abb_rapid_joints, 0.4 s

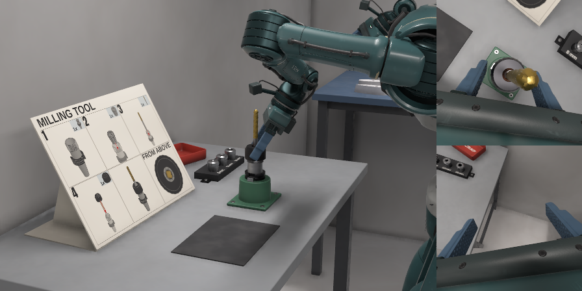R joints -27 50 69 131 -101 89 -27, 334 -478 293, 74 4 -67, 34 -88 34, 110. L joints 101 9 -115 107 -114 80 123, 451 21 129, 48 17 -86, 33 -94 -1, 68. Torso joints 470. Base. Camera -41 1545 599, 35 -90 -28, -93 -36 0
T_ROB_R: MoveAbsJ [-27.0,49.5,68.9,130.7,-101.5,89.0,-26.6], vmax, fine, tool0;
T_ROB_R: g_MoveTo 110.0;
T_ROB_L: MoveAbsJ [100.7,8.7,-114.7,107.0,-114.0,80.2,122.7], vmax, fine, tool0;
T_ROB_L: g_MoveTo 68.2;
Set_torso [469.8];
Set_base [0.0,0.0,0.0];

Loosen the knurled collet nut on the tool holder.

T_ROB_R: MoveAbsJ [-27.0,49.5,68.9,130.7,-101.6,89.0,-26.7], vmax, fine, tool0;
T_ROB_L: MoveAbsJ [105.3,23.5,-121.4,116.8,-122.4,50.3,77.7], vmax, fine, tool0;
